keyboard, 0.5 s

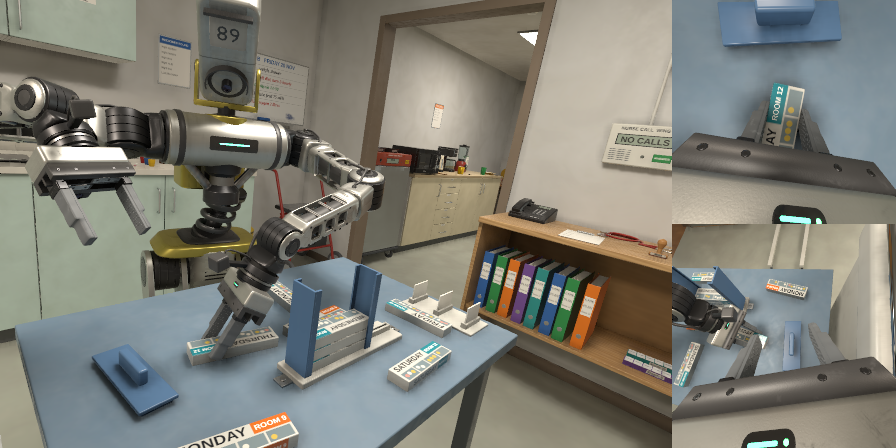R -278 164 487, 62 72 -31, -45 0 -89, 66. L -161 371 563, -42 87 -27, -54 0 84, 41. Base. Camera 1232, 3 24 97, 99 -13 0

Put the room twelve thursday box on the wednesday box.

L> r12 x7
